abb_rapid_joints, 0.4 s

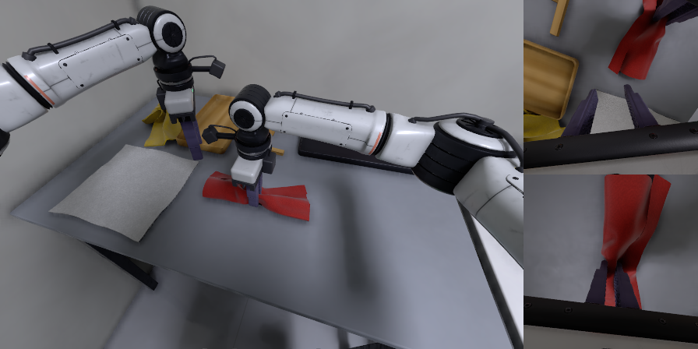R joints 80 7 -86 79 80 -91 -1, 471 17 17, 0 0 -100, 95 -30 0, 13. L joints 89 25 -82 69 87 -97 -34, 571 167 103, 0 0 -100, -98 -22 0, 50. Torso joints 280. Base. Head 0 48. Camera 149 0 467, 67 0 -74, 0 -100 0
T_ROB_R: MoveAbsJ [80.1,7.3,-85.6,79.0,79.7,-91.3,-1.5], vmax, fine, tool0;
T_ROB_R: g_MoveTo 13.1;
T_ROB_L: MoveAbsJ [89.5,25.3,-81.7,68.5,86.5,-97.1,-34.5], vmax, fine, tool0;
T_ROB_L: g_MoveTo 50.0;
Set_torso [280.0];
Set_base [0.0,0.0,0.0];
Set_head [-0.1,48.0];

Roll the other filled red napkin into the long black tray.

T_ROB_R: MoveAbsJ [81.7,7.4,-84.2,79.0,80.9,-93.1,-1.7], vmax, fine, tool0;
T_ROB_R: g_MoveTo 10.1;
